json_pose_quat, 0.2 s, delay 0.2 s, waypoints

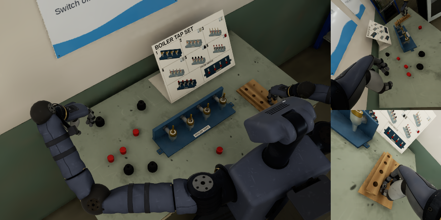R 414 -369 827, 0 0 -100, 97 23 0, 3, tips 15 33 124, 16 57 125, 7 44 71, -10 41 63, -21 39 57. L 480 481 1093, 1 0 -100, -44 90 0, 35, tips 15 -22 124, 24 -72 125, 6 -72 126, -10 -40 66, -21 -39 59. Base. Camera -253 512 2139, 53 -25 -81, -43 -90 0
{"right": {"position": [0.414, -0.369, 0.827], "rotation": [0.001, 0.621, 0.784, 0.002], "gripper": 0.003, "thumb": [0.015, 0.033, 0.124], "index": [0.016, 0.057, 0.125], "middle": [0.007, 0.044, 0.071], "ring": [-0.010, 0.041, 0.063], "little": [-0.021, 0.039, 0.057]}, "left": {"position": [0.480, 0.481, 1.093], "rotation": [0.003, -0.226, 0.974, 0.000], "gripper": 0.035, "thumb": [0.015, -0.022, 0.124], "index": [0.024, -0.072, 0.125], "middle": [0.006, -0.072, 0.126], "ring": [-0.010, -0.040, 0.066], "little": [-0.021, -0.039, 0.059]}, "base": [0.000, 0.000, 0.000]}

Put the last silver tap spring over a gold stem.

{"right": {"position": [0.419, -0.360, 0.867], "rotation": [0.000, 0.620, 0.785, 0.000], "gripper": 0.000, "thumb": [0.016, 0.044, 0.121], "index": [0.017, 0.047, 0.122], "middle": [0.007, 0.044, 0.067], "ring": [-0.010, 0.041, 0.059], "little": [-0.021, 0.040, 0.054]}, "left": {"position": [0.481, 0.480, 1.093], "ring": [-0.010, -0.040, 0.065]}, "base": [0.000, 0.000, -0.001]}
